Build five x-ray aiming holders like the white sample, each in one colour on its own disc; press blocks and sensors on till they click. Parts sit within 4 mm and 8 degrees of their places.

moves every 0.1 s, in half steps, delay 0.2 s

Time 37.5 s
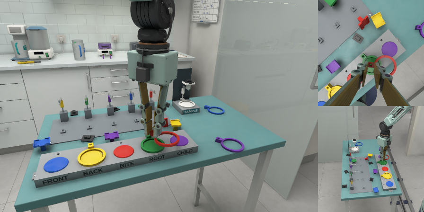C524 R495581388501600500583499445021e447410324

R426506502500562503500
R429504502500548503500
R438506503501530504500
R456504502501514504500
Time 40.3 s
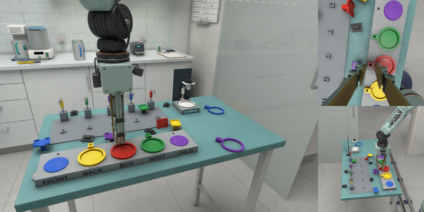C524 R470587389500600500534500406032e436408327

R586492514499440501500
R586504514500432500500
R584506512501430499500
R583506514500430497500
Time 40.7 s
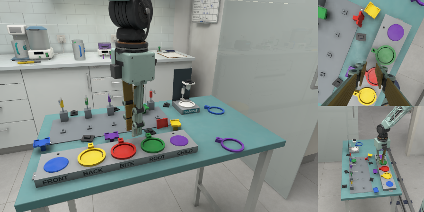C524 R484581392499600500562501422032e443409326

R583506514502430496500
R583506514502430496500
R586506514502428496500
R586506517500428497500
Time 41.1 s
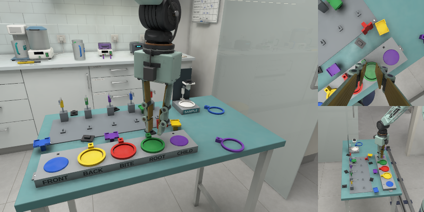C524 R502582395498600499593502464032e453414329

R587506515500428497500
R586506514502428496500
R586506514503426497500
R586506514503426497500
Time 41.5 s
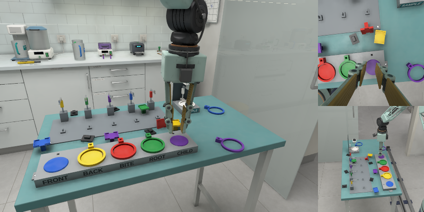C524 R520583398498600499599502517032e464420333

R590506515502426496500
R590506515502428496500
R587506515502440496500
R579506512502460496500
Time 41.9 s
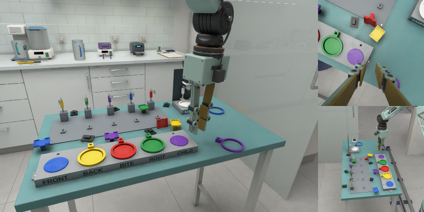C524 R539584401498600499575502566032e475427336

R560504510502478496500
R539504507
R520502504
hold
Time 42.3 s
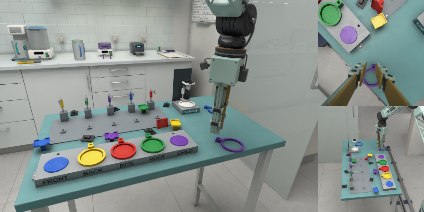C524 R555585404498600499549502587032e484435338

hold
R499502499
R500516500
R500532503500502500500
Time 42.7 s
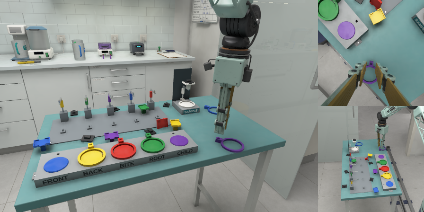C524 R558586404499600499549501587032e485436338

R500544503
R499542499
R499530499
R500518500500500500480
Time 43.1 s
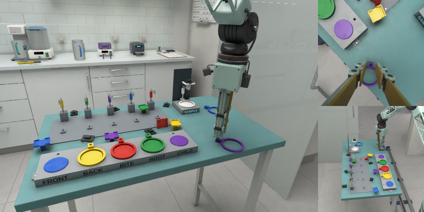C524 R558592404499600499549501587032e487438340

R500508500
R500506500
hold
hold
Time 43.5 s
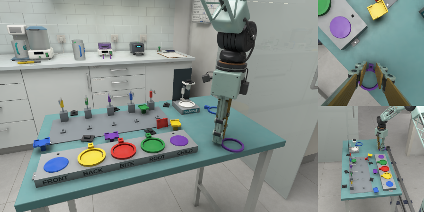C524 R558596404499600499549501587030e488440341

hold
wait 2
R497488500
R487472501500504500500
R456458502500520500500
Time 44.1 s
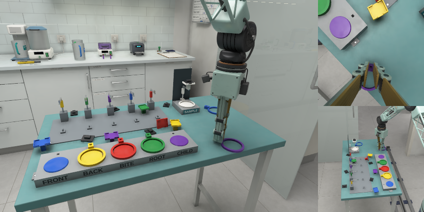C524 R558596404500600499549501587015e488440341

R423458505500538500500
R402462505499550501500
R395468507499556501500
R394472505497556503500
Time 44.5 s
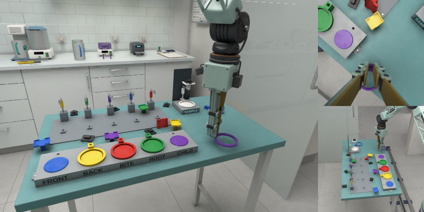C524 R549589405500600500562500579015e481433339

R396474505498554504500
R412484505498542504500
R430496504498530504500
R457508504498516504500
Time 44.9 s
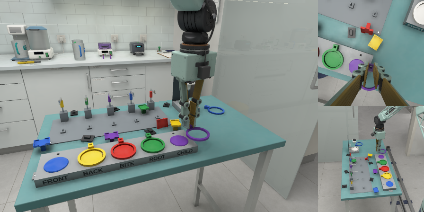C524 R527583406501600500588499547015e466423337

R480516502
R494514500
hold
hold
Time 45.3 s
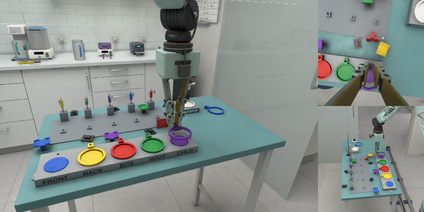C524 R516583406500600499594500534015e461421337

hold
R500512500
R500522500
R501524501
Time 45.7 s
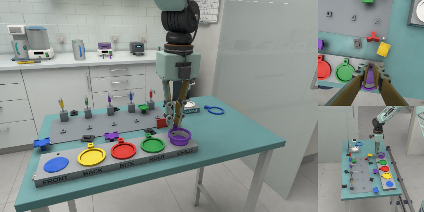C524 R516584406500600499594501534015e461422338

R500516500
R500512500
R500510500
R500506500
